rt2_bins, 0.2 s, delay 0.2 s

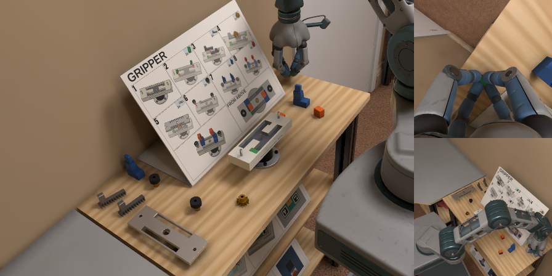R 572 -273 40, 1 0 -100, 0 100 0, 16, tips 0 -17 157, 13 0 157, 0 18 157, -13 0 157. Base. Camera -123 581 722, 62 -46 -64, -68 -72 -14

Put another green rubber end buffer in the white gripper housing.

0 107 158 146 128 128 83 253 128 128 128 128 128 128 128 127 128 128 128 128 128 128 128
